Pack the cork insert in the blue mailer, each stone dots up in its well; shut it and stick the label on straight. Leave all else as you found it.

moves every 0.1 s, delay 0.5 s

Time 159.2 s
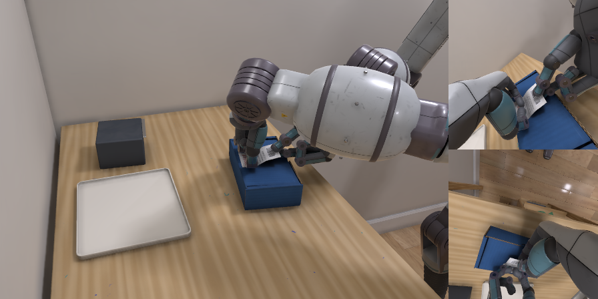C530 R533607439406532494533592478000t521547653i525562654m509555579e632599533 L516615440500600502512502401000t524453632i527430634m508446593e618561373

Ri499503501 L500504499i499497503
Rt500500499
Rt500498499i499506501 Lt499502502
Rt500493500i498512501m500499504 Li499496503
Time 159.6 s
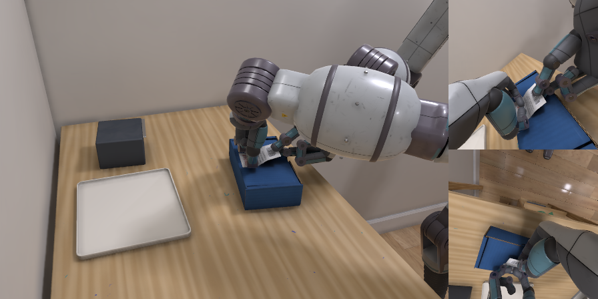C530 R533607439406532494533592478000t521545653i526561654m509555579e632599532 L516615440500600502512502401000t525454633i527430634m508446593e618561373

Rt500493501i498513499m500498508
Ri498519499m500498509
Rt501499500i498517498m500500507
Rt501501500i498518500m500501506 L499505499500500500500t500502501i499496503
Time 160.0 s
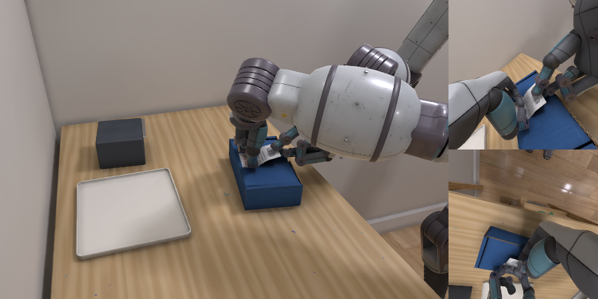C530 R533607439406532494533592478000t521544652i525563655m509555579e632599533 L516615440500600502512502401000t524454633i527430635m508446593e618561373

Rt500502500i497519502 L499505499
Rt500503500i497520504
Ri497520505m500500502
Ri496521506
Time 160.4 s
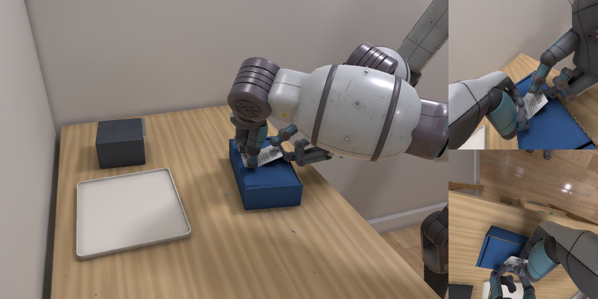C530 R533605440406532494533592477003t521538653i525569651m509553588e631599533 L516614440500600502512502401000t524454634i527429635m508446593e618561373

Ri497521506
Ri497520505
Ri497521504
Ri497521504
